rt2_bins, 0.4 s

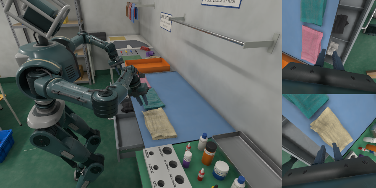R 498 -152 948, 36 -5 -93, 80 -49 34, 24. L 418 295 954, 31 0 -95, -95 -1 -31, 24. Base. Camera 319 -895 1472, 18 84 -52, 98 -22 0

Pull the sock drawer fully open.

0 128 128 128 128 128 128 199 128 128 128 128 128 128 199 121 105 128
